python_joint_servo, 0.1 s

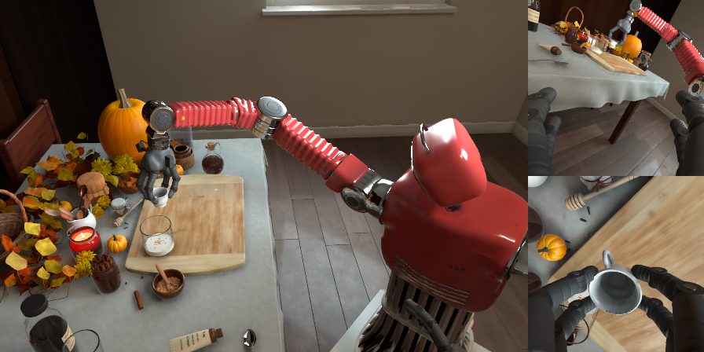R joints 13 115 13 65 -63 91 -23, 517 -679 109, 20 3 -98, -98 -10 -20, 35, tips 19 -26 146, 18 24 146, -18 25 146, -18 -27 146. L joints 50 30 -12 129 -74 67 -98, 464 38 76, 0 -100 -7, -92 -3 38, 126, tips 18 74 147, 18 -74 147, -18 -74 147, -18 74 147. Torso joints 118. Camera 993 154 805, -61 -55 -57, -67 75 0
right.servo_j([0.220, 2.003, 0.225, 1.134, -1.105, 1.589, -0.399])
right.gripper.move(0.035)
right.move_thumb(0.019, -0.026, 0.146)
right.move_index(0.018, 0.024, 0.146)
right.move_middle(-0.018, 0.025, 0.146)
right.move_ring(-0.018, -0.027, 0.146)
left.servo_j([0.864, 0.520, -0.204, 2.258, -1.299, 1.165, -1.705])
left.gripper.move(0.126)
left.move_thumb(0.018, 0.074, 0.147)
left.move_index(0.018, -0.074, 0.147)
left.move_middle(-0.018, -0.074, 0.147)
left.move_ring(-0.018, 0.074, 0.147)
torso.move(0.118)

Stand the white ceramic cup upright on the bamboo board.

right.servo_j([0.262, 1.951, 0.181, 1.195, -1.150, 1.555, -0.378])
right.gripper.move(0.020)
right.move_thumb(0.019, -0.018, 0.144)
right.move_index(0.019, 0.009, 0.141)
right.move_middle(-0.017, 0.009, 0.141)
right.move_ring(-0.017, -0.011, 0.141)
